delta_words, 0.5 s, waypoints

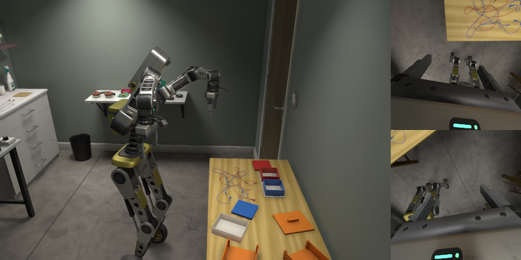R -197 581 1088, 0 100 0, -29 0 -96, 110. L 100 632 1680, 0 100 0, -29 0 -96, 110. Base. Camera 1801, 0 41 91, 100 1 0

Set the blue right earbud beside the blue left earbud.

R right 0 tipaway 0 L right 0 tipaway 0 B612503531
